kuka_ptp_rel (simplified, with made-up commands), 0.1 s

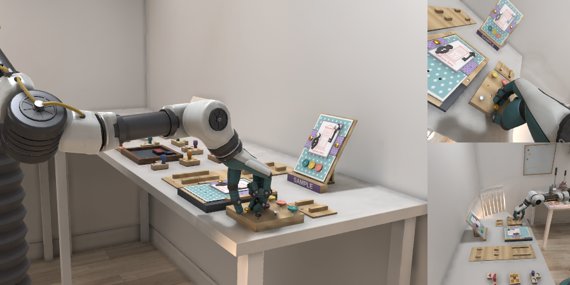R joints 4 51 88 43 -55 13, 464 -542 36, 0 0 -100, 98 -21 0, 20, tips 15 29 125, 24 64 126, 6 65 125, -10 40 66, -21 39 59. Torso joints 354. Base. Camera -246 -1261 379, 64 74 -20, 76 -65 1

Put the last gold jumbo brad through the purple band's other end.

GRIP(13.1)
SET_thumb({thumb_x -0.5, thumb_y 6.2, thumb_z -0.1})
SET_index({index_x 0.0, index_y -5.9, index_z 0.0})
SET_middle({middle_x 0.0, middle_y -5.7, middle_z -0.1})
